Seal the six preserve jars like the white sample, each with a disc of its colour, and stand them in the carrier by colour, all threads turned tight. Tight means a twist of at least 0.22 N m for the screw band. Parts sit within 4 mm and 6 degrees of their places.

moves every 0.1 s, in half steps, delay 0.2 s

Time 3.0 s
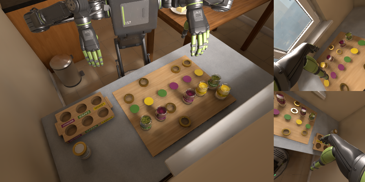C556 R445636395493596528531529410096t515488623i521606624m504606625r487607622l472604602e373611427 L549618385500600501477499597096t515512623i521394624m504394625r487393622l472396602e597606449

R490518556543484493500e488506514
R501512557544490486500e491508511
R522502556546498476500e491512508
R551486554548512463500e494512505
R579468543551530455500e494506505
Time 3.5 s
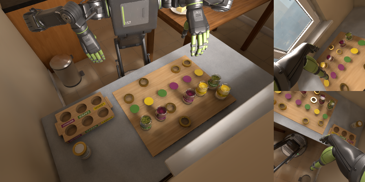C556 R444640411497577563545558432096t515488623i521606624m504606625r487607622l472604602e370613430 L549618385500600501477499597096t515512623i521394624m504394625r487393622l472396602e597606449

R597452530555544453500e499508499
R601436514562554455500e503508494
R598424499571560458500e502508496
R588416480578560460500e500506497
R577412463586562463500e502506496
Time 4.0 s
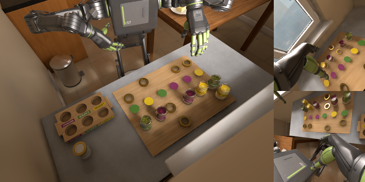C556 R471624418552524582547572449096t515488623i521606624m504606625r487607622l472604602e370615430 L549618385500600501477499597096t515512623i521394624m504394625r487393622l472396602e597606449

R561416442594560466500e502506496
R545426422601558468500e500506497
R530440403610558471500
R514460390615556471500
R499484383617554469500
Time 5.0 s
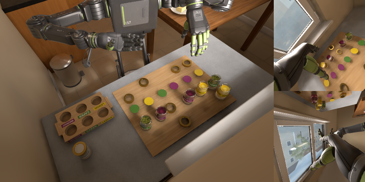C556 R484605363555457428582542538096t515488623i521606624m504606625r487607622l472604602e372618426 L549618385500600501477499597096t515512623i521394624m504394625r487393622l472396602e597606449

R518552467596534467500e534506463
R518554478592534466500e535502464
R509558483589536466500e533504468
R493566487589538471500e526510475
R478572491586540477500e519514482
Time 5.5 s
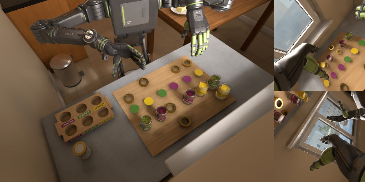C556 R486624351522527406597483518096t515488623i521606624m504606625r487607622l472604602e380620417 L549618385500600501477499597096t515512623i521394624m504394625r487393622l472396602e597606449

R470572498577538482500e513516488
R469568508568532488500e507516493
R471560516563528490500e504512496
R475554523558526495500e506510495
R479544528551522496500e503510497
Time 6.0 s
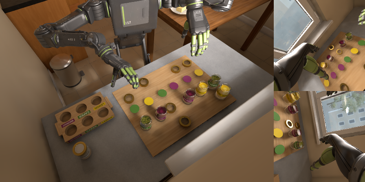C556 R477646353504583444591474467096t515488623i521606624m504606625r487607622l472604602e383624414 L549618385500600501477499597096t515512623i521394624m504394625r487393622l472396602e597606449

R482536531548518496500e502510496
R485530531541514497500
R489522529537512498500
R491518528531510498500
R492512524524508499500
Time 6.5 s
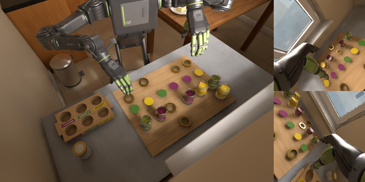C556 R473657362500599484583491445096t515488623i521606624m504606625r487607622l472604602e384625414 L549618385500600501477499597096t515512623i521394624m504394625r487393622l472396602e597606449

R494508520520506501500
R497504514514504500500
R500502508
hold
R500498503500500500500
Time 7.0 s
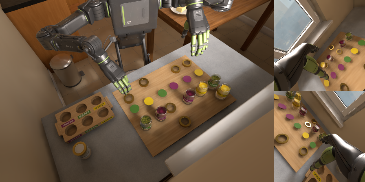C556 R471660367500600500580500440096t515488623i521606624m504606625r487607622l472604602e384626414 L549618385500600501477499597096t515512623i521394624m504394625r487393622l472396602e597606449

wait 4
R500496503
hold
hold
hold
Lm500501500
Li498500500m500515500r500508501l500501501
Li496500500m500547485r500538496l502520507
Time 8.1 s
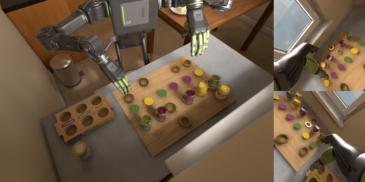C556 R471660367500600500580500440096t515488623i521606624m504606625r487607622l472604602e384626414 L549618385500600501477499597096t515512623i521394624m504394625r487393622l472396602e597606449

Li495500500m501554465r502562471l505552498
Lm502539454r502551451l507561471
Li498500500m502516466r503524453l505538452
Ll502511465
Ll500500484
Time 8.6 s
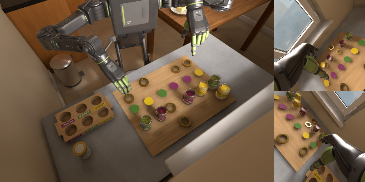C556 R471660367500600500580500440096t515488623i521606624m504606625r487607622l472604602e384626414 L549618385500600501477499597072t515512623i516396624m506455579r490460575l479462576e597606449

Lr500500498l500500496
Rm500499500 Lr500500499l500499497
Ri498500500m500485500r500492501l500498501 Ll500499499
Ri496500500m500453485r500462496l502480507
Ri495500500m501446465r502438471l505449498
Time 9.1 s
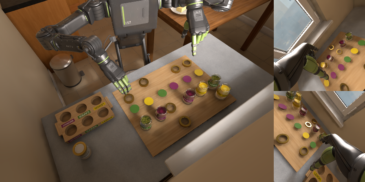C556 R471660367500600500580500440096t515488623i521606624m504602625r488605622l472604603e384626414 L549618385500600501477499597072t515512623i515394624m506457575r490460567l478461560e597606449

Rm502461454r502449450l507439471
Ri498500500m502484466r503477453l505461452
Rr501496475l502488465
Rl500501484
Rr500500498
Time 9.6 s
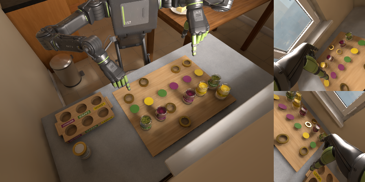C556 R471660367500600500580500440072t515488623i515605624m506544576r490540569l479538565e384626414 L549618385500600501477499597072t515512623i515394624m506457575r490460567l478461560e597606449

R501494501t500511501i500489501r500500499l500501497 L497504500500502500500t500489502i500511502
R504490499i500489502 L490512498500504500500
R510494493500498500500t500512500i500487499 L480536494500510500500t500488500i500513499
R517508486t500510496i500487490 L472568488500518500500t500491496i500511492
R526524478500496500500t500511491 L466594485500526500500t500491492i500510489
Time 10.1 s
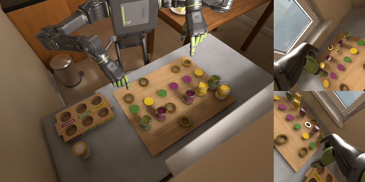C556 R472659366500600500580500440053t515500624i515593625m506543575r490540567l478539560e385625413 L547622384500600501481499598053t515501625i515407625m506457575r490460567l478461560e597608448

R531538471500492500500t500505493i500497492 L464608485499534501500i500504492
R533546468500490500500t500502494i500500497 L465610486499540501500t500497495i500501496
R535554467500490500500t500502499i500498499m500500499r500500499 L465614486499542501500t500498499i500501500r500499499l501500499e508562503
R533556468499490499500t499502498i499500500 L464612485499542501500t500494498i500505499m500500497r500499498l501500498
R531556471497490500500t500501498 L464612485499542501500t499498497i499500500m500500499r500499500l500501500
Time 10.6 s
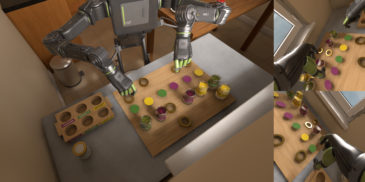C556 R481670358500600501584501446038t515510615i515582614m506543574r490540566l478539560e394631407 L537652379500600501514499599039t515491617i515417615m506457575r490460566l479461560e599625447

R526550475497490500500t500500498i500501500 L465610486499538501500t500500497r500500501
R520542481500494500500 L469602488499530501500t500502498i500497500m500500501l500500501
R513532488500496500500 L475584491500522500500
R509518495 L485556495500512500500
R503508500 L493528498497506500500
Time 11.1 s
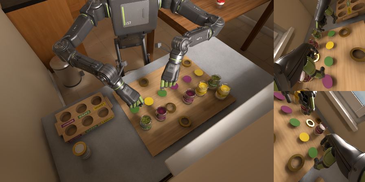C556 R487684351500600501588501453037t515511613i515583614m506543574r490540566l478539560e403638404 L528681375500600501545499589037t515489613i515417614m506457574r490460566l479461560e596641446

L499510501
hold
R501498501
hold
hold
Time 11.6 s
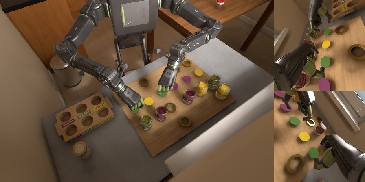C556 R488685351500600500588500453037t515511613i515583614m506543574r490540566l478539560e403638404 L527685374500600500547500588037t515489613i515417614m506457574r490460566l479461560e596643446

hold
hold
L500496503
L501494504
hold
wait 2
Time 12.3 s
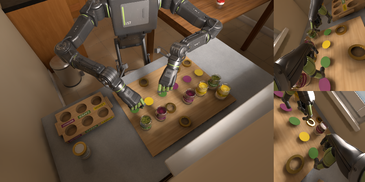C556 R488685351500600500588500453037t515511613i515583614m506543574r490540566l478539560e403638403 L527685375500600500547500588037t515489613i515417614m506457574r490460566l479461560e596643446

R499512501
R499528501
R499540501
R500542500
R500536500
R500524503
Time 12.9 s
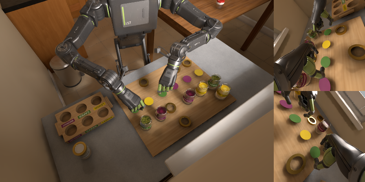C556 R487692350500600500588500453037t515511613i515583614m506543574r490540566l478539560e404642404 L527685375500600500547500588037t515489613i515417614m506457574r490460566l479461560e596643446

R500514503
R500508503
hold
hold
Rt501504495i501495493
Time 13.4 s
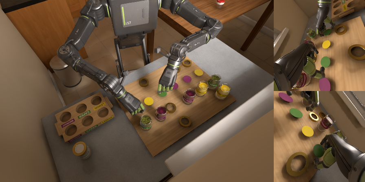C556 R487698350500600500588500453037t515511613i515583614m506543574r490540566l478539560e404644405 L527685375500600500547500588037t515489613i515417614m506457574r490460566l479461560e596643446

Rt501505494
Rt501504495i501496495
Rt500503497i500496499
Rt500501499i500499499
Rt500503499i500497499m500500498r500501498l501500498
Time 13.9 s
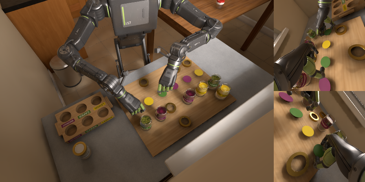C556 R487698350500600500588500453029t516516607i516577608m506543574r490540566l478539560e404644405 L527685375500600500547500588037t515489613i515417614m506457574r490460566l479461560e596643446

Rt500503500m500500497r500500497
Rt500504499i501496499m500500497r500500497l501500497
Rm500500497r500500497
Rm500500497r500500497l500500498
Rm500500497r500500497l500500498
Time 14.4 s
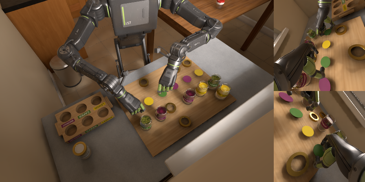C556 R487698350500600500588500453028t516517607i516577607m506543571r490540563l479539557e404644404 L527685375500600500547500588037t515489613i515417614m506457574r490460566l479461560e596643446

R501496501
R501482501i500495499m500501498r500501498l500501498
R501460501500502500500e497476497
R504428496500510500500
R510402485500520500500m500500499r499501499l500501499
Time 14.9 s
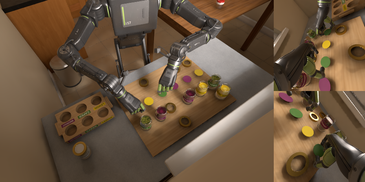C556 R488695350500600500588500453028t517518607i516578608m506544567r490540559l479540554e404642404 L527685375500600500547500588037t515489613i515417614m506457574r490460566l479461560e596643446

R527400461500528500500
R541418436500532500500
R553454419500530500500
R553490417500526500500
R539510439499518501500
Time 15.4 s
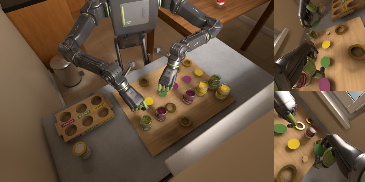C556 R495673339500600501575500434028t517518607i516578608m506544565r490541558l478541553e418631398 L527685375500600500547500588037t515489613i515417614m506457574r490460566l479461560e596642446

R521516467497510500500
R506512486
hold
R497500503
L499498501
